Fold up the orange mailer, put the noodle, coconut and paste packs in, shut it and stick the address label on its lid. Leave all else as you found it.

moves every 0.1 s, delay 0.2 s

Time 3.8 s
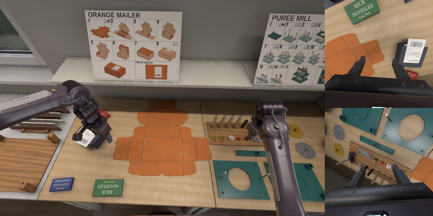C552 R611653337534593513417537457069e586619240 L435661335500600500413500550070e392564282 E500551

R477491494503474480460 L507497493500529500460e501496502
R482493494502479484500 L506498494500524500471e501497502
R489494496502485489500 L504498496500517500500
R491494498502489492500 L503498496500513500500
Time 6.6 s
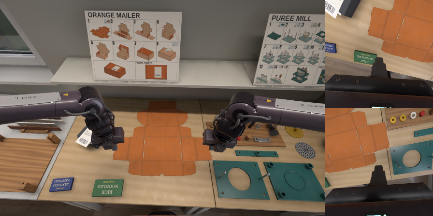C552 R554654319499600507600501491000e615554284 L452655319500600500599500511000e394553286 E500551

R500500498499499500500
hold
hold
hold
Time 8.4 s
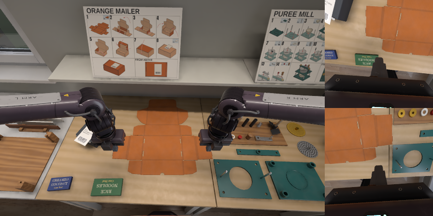C552 R552655318500600500600500500000e611554288 L453655318500600500600500500000e395553287 E500551

R500519499e499521501 L500520499e501521501
R500518499e499519501 L500518499e501519501
R501517498e499518501 L500517499e501517501
R500516498e499518501 L500517498e501517501
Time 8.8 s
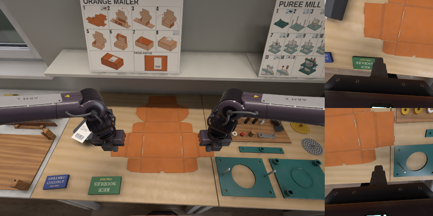C552 R552656318500600500600500500000e611555288 L453656318500600500600500500000e395553287 E500551

R500515499e499517501 L500516498e501517501
R500516499e498516502 L500515499e501517501
R500517499e498517502 L500516499e501518501
R500517499e499519501 L500517499e501518501
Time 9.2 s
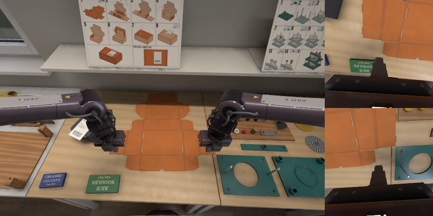C552 R552656318500600500600500500000e611555288 L453657318500600500600500500000e395553287 E500551

R500516499e499518501 L500517499e501517501
R500515499e499516501 L500516499e501516502
R500517499e499518501 L500517499e500519501
R500520499e499521501 L500519499e501521501
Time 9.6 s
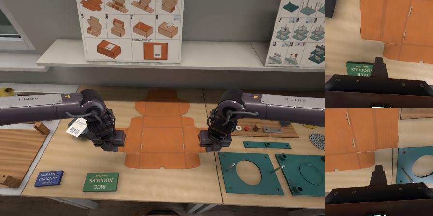C552 R552657318500600500600500500000e611555288 L453657318500600500600500500000e395554287 E500551

R500518499e499520501 L500518499e501519501
R500516499e499518501 L500517499e501517501
R500516499e499517501 L500516499e501517501
R500515499e499516502 L500515499e501516501
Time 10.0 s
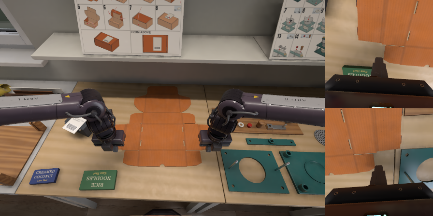C552 R552656318500600500600500500000e611555288 L453656318500600500600500500000e395553287 E500551

R500517499e499518502 L500517499e501518501
R500517499e499520501 L500517499e500520501
R500514499e500518500 L500514499e499519500
R500508499e499511501 L500508499
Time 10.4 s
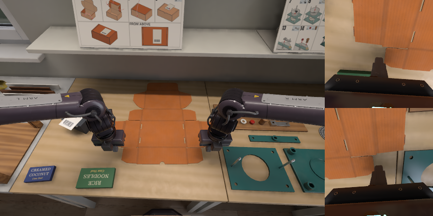C552 R552656318500600500600500500000e611554288 L453656318500600500600500500000e395553287 E500551

R500503499e499505501 L500503499
hold
hold
hold
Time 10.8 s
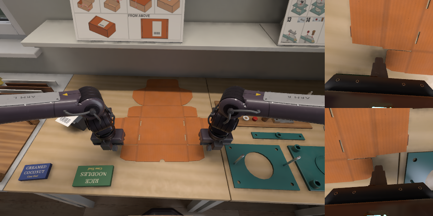C552 R552654318500600500600500500000e612553288 L453654318500600500600500500000e395552286 E500551

hold
R501509499 L501508499
R501516499 L501516499
R500514499 L502514500
R497508500 L504508499
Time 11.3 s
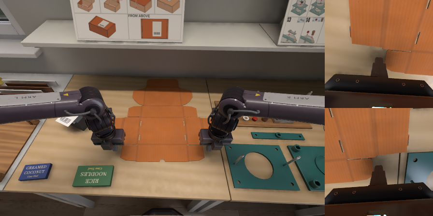C552 R552655318500600500600500500000e611554288 L453655318500600500600500500000e395553287 E500551

R494504499 L506503499
R490504499 L510503498500500499500
R487504499 L512504499
R485504499 L511503499
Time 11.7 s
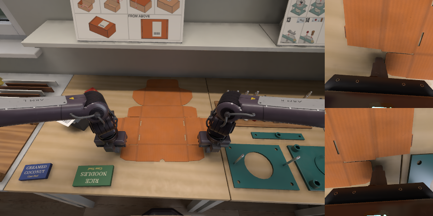C552 R552659319501600500600499500000e610556289 L454659319499600500600501501000e397555289 E500551

R488503499 L509502499
R491501499 L507501499
R491498499500499504500 L507497499500500497500
R492494499500499506500 L506494499500500495500
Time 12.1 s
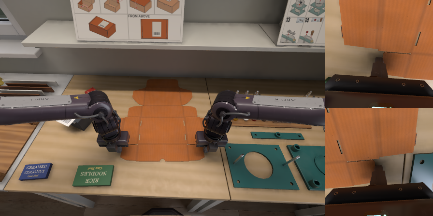C552 R550659319503600500600497500000e608556291 L456659319498600500600502501000e398555291 E500551

R492490499500500509500 L507490499501501491500
R492488499501500512500 L508488499501501488500
R491488499501500515500 L509488499500500486500e483496483
R490490499500500516500 L510489499500500484500e483498481
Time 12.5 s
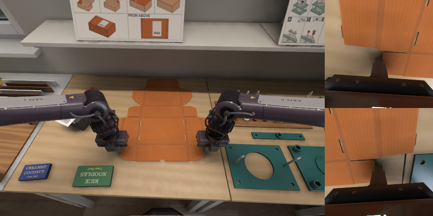C552 R550657318497600499600503500000e611555288 L456657318503600500600497501000e395555287 E500551

R488492499500499517500 L512491499500500483500e484500481
R486493499500499518500 L513493499500501482500
R483493499500499516500 L517494499500501484500
R478494499500499513500 L522495499500501487500
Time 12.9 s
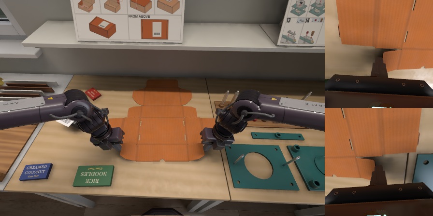C552 R549653319478597500597522500000e619555279 L457653318522597500597478501000e387554279 E500551

R472496499500499507500 L528496499500501493500
R476495500500500498500 L524495500500500501500
R472492499500500493500e477497529 L528492499501500507500
R468493498500500491500e470495535 L532494499501500510500
